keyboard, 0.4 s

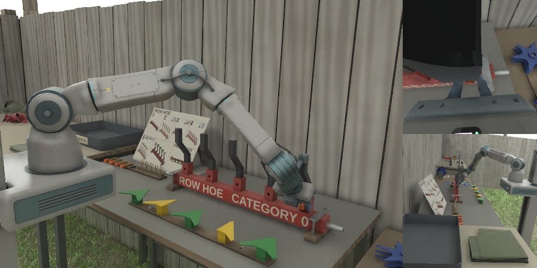R 324 450 1034, 45 71 53, 76 0 -65, 32. Base. Camera 552, 0 22 98, 100 -2 0

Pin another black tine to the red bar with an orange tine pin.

> a29 r20 s11 l1
